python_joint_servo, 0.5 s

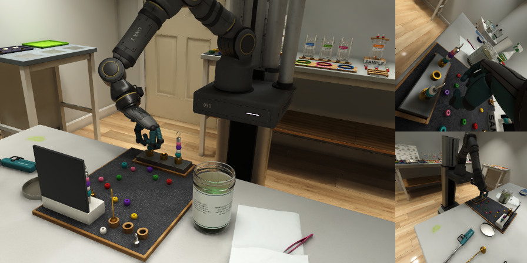R joints 29 47 6 89 -139 -60 52, 485 -74 817, 1 5 -100, 23 97 6, 13, tips 15 22 90, 14 58 92, 5 36 62. Torso joints 528. Base. Camera 1128 350 1201, -84 -37 -40, -42 90 4
arm.servo_j([0.509, 0.829, 0.099, 1.562, -2.418, -1.049, 0.905])
arm.gripper.move(0.013)
arm.move_thumb(0.015, 0.022, 0.090)
arm.move_index(0.014, 0.058, 0.092)
arm.move_middle(0.005, 0.036, 0.062)
torso.move(0.528)
base.move(0.000, 0.000, 0.000)

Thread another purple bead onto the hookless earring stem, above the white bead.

arm.servo_j([0.488, 0.967, 0.124, 1.415, -2.500, -1.097, 0.868])
arm.move_thumb(0.014, 0.022, 0.091)
torso.move(0.527)
